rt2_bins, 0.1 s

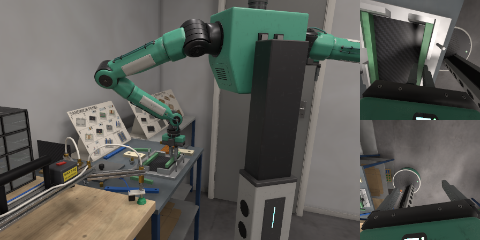R 285 -488 462, 0 0 -100, -35 -94 0, 110. L 278 270 59, -1 0 -100, -57 -82 1, 13. Base. Camera -882 582 550, 93 -28 -24, -28 -96 2

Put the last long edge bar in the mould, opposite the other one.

0 128 128 128 128 128 128 0 128 128 126 128 128 128 254 128 128 128
